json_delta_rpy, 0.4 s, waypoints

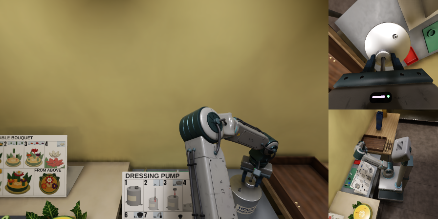R 452 -302 171, -1 0 -100, 55 83 0, 45. Base. Camera 14 139 813, 87 -9 -48, -11 -99 0

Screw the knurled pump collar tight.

{"arm": {"position": {"x": 2.0, "y": 0.2, "z": 2.0}, "rotation": {"roll": -0.3, "pitch": 0.0, "yaw": -23.8}, "grip": 0.32}, "base": {"forward": 0.1, "left": 0.0, "turn_left": 0.1}}
